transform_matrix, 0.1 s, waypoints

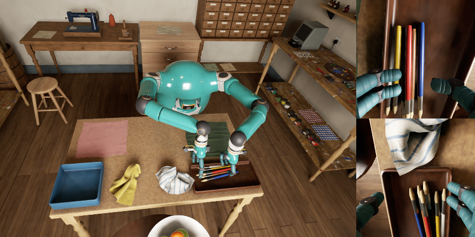R 617 -22 93, 24 0 -97, -97 1 -24, 95, tips 0 -57 146, 12 55 147, -12 55 147. L 616 135 63, 2 -1 -100, 99 13 2, 38, tips 0 29 130, 12 -26 131, -12 -26 130. Base. Camera 1189 -264 1000, -71 14 -69, 13 99 7
right matrix: -0.008 -0.970 0.244 0.617 -1.000 0.007 -0.003 -0.022 0.001 -0.244 -0.970 0.093; gripper: 0.095; thumb: 0.000 -0.057 0.146; index: 0.012 0.055 0.147; middle: -0.012 0.055 0.147
left matrix: -0.126 0.992 0.019 0.616 0.992 0.126 -0.013 0.135 -0.015 0.017 -1.000 0.063; gripper: 0.038; thumb: 0.000 0.029 0.130; index: 0.012 -0.026 0.131; middle: -0.012 -0.026 0.130
base: 0.000 0.000 0.000

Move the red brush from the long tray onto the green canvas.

right matrix: -0.007 -0.970 0.244 0.618 -1.000 0.007 -0.003 -0.020 0.001 -0.244 -0.970 0.091; gripper: 0.096; thumb: 0.000 -0.058 0.146; index: 0.012 0.057 0.147; middle: -0.012 0.057 0.147
left matrix: -0.126 0.992 0.014 0.616 0.992 0.126 -0.013 0.135 -0.015 0.013 -1.000 0.059; gripper: 0.030; thumb: 0.000 0.024 0.130; index: 0.012 -0.022 0.131; middle: -0.012 -0.022 0.131
